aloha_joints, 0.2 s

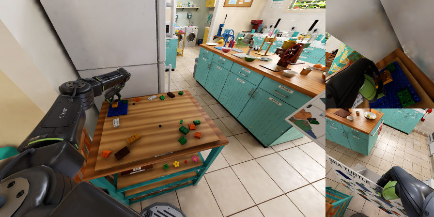R joints 133 52 -86 47 -103 112 -127, 479 -501 1288, 7 41 -91, 54 -78 -32, 0, tips 15 40 124, 20 53 126, 4 53 124, -12 51 121, -27 51 109. L joints 91 47 -107 43 72 -100 124, 508 573 895, 1 0 -100, 63 -78 1, 9, tips 17 -29 106, 18 -63 107, 6 -44 67, -10 -42 60, -21 -40 54. Torso joints 385. Base. Head 24 41. Camera 100 33 1362, 69 30 -66, 40 -92 0
[1.584, 0.817, -1.859, 0.748, 1.255, -1.744, 2.165, 0.09, 0.017, -0.029, 0.106, 0.018, -0.063, 0.107, 0.006, -0.044, 0.067, -0.010, -0.042, 0.060, -0.021, -0.040, 0.054, 2.326, 0.913, -1.506, 0.820, -1.806, 1.962, -2.224, 0.00, 0.015, 0.040, 0.124, 0.020, 0.053, 0.126, 0.004, 0.053, 0.124, -0.012, 0.051, 0.121, -0.027, 0.051, 0.109, 0.385, 0.000, 0.000, 0.000, 0.410, 0.721]

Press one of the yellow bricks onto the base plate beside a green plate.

[1.580, 0.805, -1.860, 0.724, 1.254, -1.743, 2.158, 0.07, 0.016, -0.031, 0.105, 0.018, -0.060, 0.106, 0.007, -0.044, 0.067, -0.010, -0.042, 0.059, -0.021, -0.040, 0.054, 2.327, 0.911, -1.506, 0.816, -1.807, 1.963, -2.226, 0.00, 0.018, 0.060, 0.116, 0.020, 0.039, 0.120, 0.004, 0.052, 0.124, -0.012, 0.048, 0.120, -0.027, 0.051, 0.109, 0.385, 0.000, 0.000, 0.000, 0.410, 0.721]
